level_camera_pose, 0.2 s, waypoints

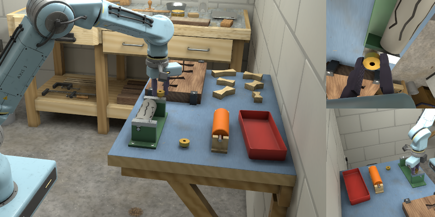R -7 478 1166, 0 100 1, -91 0 -41, 27. Camera 571, 1 42 91, 100 -3 0
R498620541500600501409500459027

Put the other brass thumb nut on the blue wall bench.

R499620540499600500435500424000
